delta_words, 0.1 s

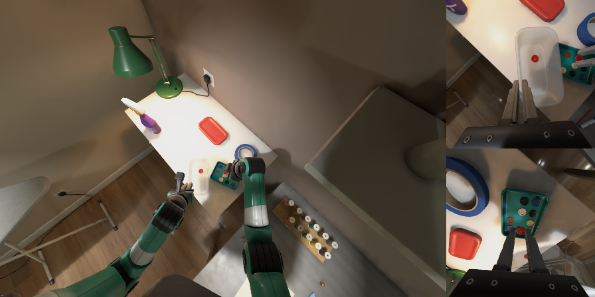R 13 671 141, -31 94 13, -35 1 -93, 20. L -146 642 83, -2 90 44, 100 1 2, 6. Base. Camera 737, 0 93 36, 100 0 0

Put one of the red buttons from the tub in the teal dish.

R left 4 down 29 away 2 close 20 L right 0 tipaway 0 close 6 B500500500
